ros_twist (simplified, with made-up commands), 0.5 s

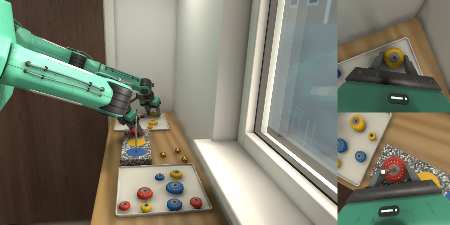R 584 261 43, 46 19 -87, 37 -93 -1, 66. L 760 554 20, 35 36 -86, 72 -70 0, 57. Base. Camera 304 -922 516, 33 89 -30, 94 -34 2

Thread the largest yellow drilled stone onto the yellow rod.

right_twist: {linear: {x: -0.105, y: -0.052, z: 0.028}, angular: {x: 0.00, y: 0.00, z: -0.02}}
right_gripper: {position: 0.063}
left_twist: {linear: {x: -0.030, y: -0.048, z: 0.093}, angular: {x: 0.00, y: 0.00, z: -0.10}}
left_gripper: {position: 0.049}
cmd_vel: {linear: {x: 0.000, y: 0.000}, angular: {z: 0.000}}
